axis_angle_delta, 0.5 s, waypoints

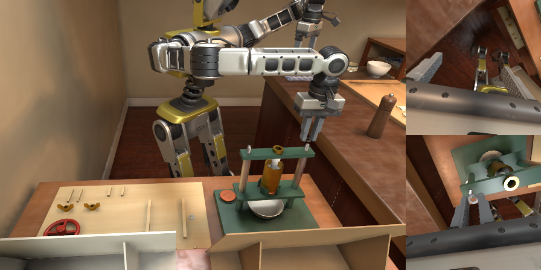R 554 -125 308, -1 0 -100, -64 -77 0, 18. L 318 256 411, 0 0 -100, 0 -100 0, 110. Base. Camera 775 -802 703, -57 63 -54, 72 69 5

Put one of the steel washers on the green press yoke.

right position: 0.3 0.5 -1.0; rotation: 0.25 -0.30 0.92 1.5; gripper: 1.6
left position: 0.0 0.0 0.0
base: 0.0 0.0 0.0
